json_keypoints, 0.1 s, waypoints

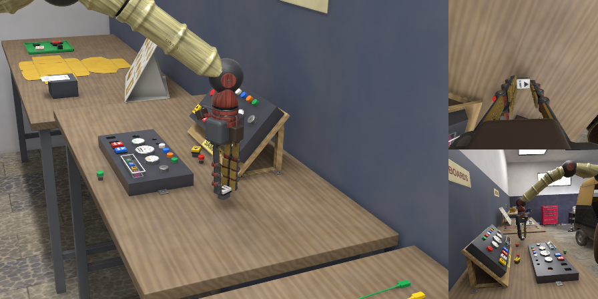R 648 -423 921, 1 0 -100, -99 -10 -1, 32. Camera -248 -1361 1545, 64 67 -38, 73 -68 2
{"arm": {"points": [647.3, -423.5, 1040.7, 673.7, -420.7, 920.8, 622.4, -426.0, 920.5]}}

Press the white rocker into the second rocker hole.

{"arm": {"points": [644.9, -362.8, 1075.4, 654.5, -358.1, 955.5, 636.6, -366.8, 955.3]}}
